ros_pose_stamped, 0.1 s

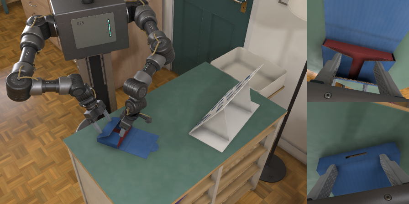R 464 -72 823, 31 31 -90, -71 70 0, 80. L 546 14 842, -24 -24 -94, 72 -70 0, 62. Base. Camera 1565 -201 1972, -69 25 -68, 35 94 -1
right_pose: {position: {x: 0.4639, y: -0.0716, z: 0.8233}, orientation: {x: -0.378, y: 0.898, z: 0.087, w: 0.207}}
right_gripper: {position: 0.0801}
left_pose: {position: {x: 0.5463, y: 0.0139, z: 0.8424}, orientation: {x: 0.907, y: 0.384, z: -0.158, w: 0.067}}
left_gripper: {position: 0.0615}
base: {forward: 0.0000, left: 0.0000, turn_left: 0.000}

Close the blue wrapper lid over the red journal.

right_pose: {position: {x: 0.4632, y: -0.0735, z: 0.8175}, orientation: {x: -0.378, y: 0.900, z: 0.086, w: 0.200}}
left_pose: {position: {x: 0.5618, y: 0.0282, z: 0.8413}, orientation: {x: 0.909, y: 0.385, z: -0.150, w: 0.060}}
left_gripper: {position: 0.0795}
base: {forward: 0.0001, left: 0.0000, turn_left: 0.000}
